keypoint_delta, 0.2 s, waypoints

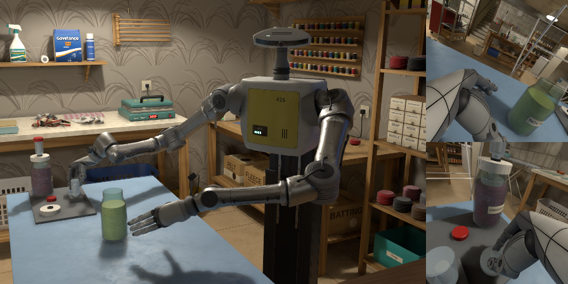R -589 633 1822, -16 92 -34, -90 0 44, 4, tips 16 36 134, 17 64 135, 7 47 78, -10 44 70. L -210 580 1356, -67 50 55, 63 0 78, 104, tips 9 10 133, 25 -112 135, 7 -113 135, -11 -113 131. Base. Camera 674, 0 23 97, 100 0 0

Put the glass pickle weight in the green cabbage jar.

R505481507500499502508499497t501514496i502488496m500500498r500500497 L483497504t500500500m500500500 B500500500
